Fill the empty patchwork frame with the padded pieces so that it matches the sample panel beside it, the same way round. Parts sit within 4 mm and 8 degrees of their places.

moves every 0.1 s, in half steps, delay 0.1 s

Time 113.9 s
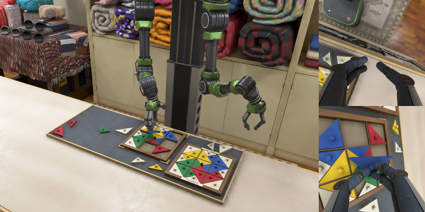C528 R496703568493587451446455429003t500488645i512511647m488505645e481666667 L623691557500600500598500480020t500519646i512482646m488482646e578670636

R586530478531582453500
R560534487523566457500
R534528495513542472500
R514516498
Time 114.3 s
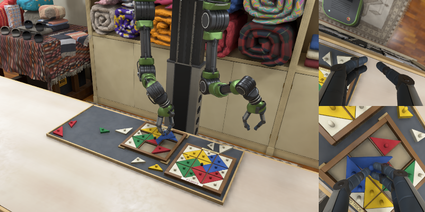C528 R512707564497596472410486459003t500488645i512511647m488505645e484662658 L623691557500600500598500480020t500519646i512482646m488482646e578670636

hold
hold
hold
R498510502502496496500
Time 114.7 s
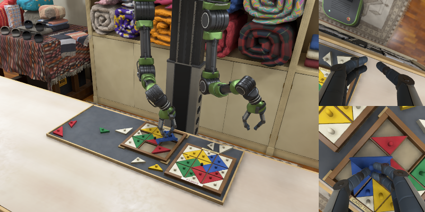C528 R514709564501597475406493468003t500488645i512511647m488505645e484662657 L623691558500600500598500480020t500519646i512482646m488482646e578670636

R496518502504494494500
R494518506
R494516510502496498500t500504499i500492497
R496514510510498502500
